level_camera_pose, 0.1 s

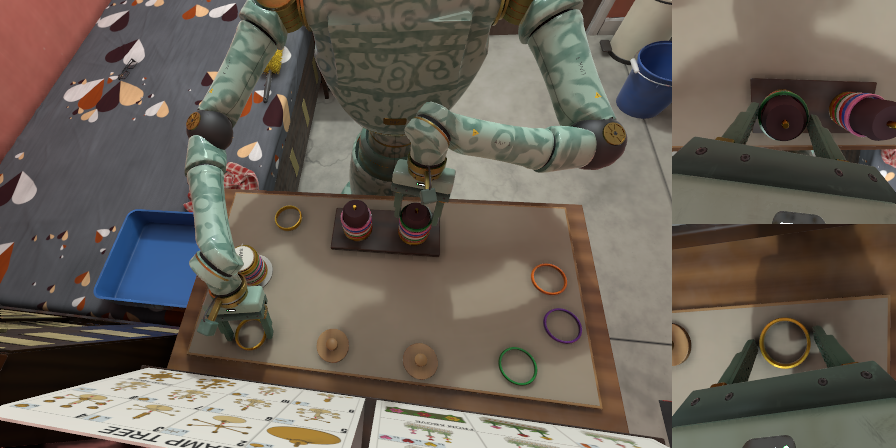R -281 758 151, 2 91 -42, -100 1 -3, 78. L 87 680 372, -8 97 -24, -95 0 32, 68. Base. Camera 785, -11 88 47, 99 12 0
R430690288502591458400501497078 L522670343492597476405500532068 B500500500

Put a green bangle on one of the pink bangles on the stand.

L522671343491596475405500532062
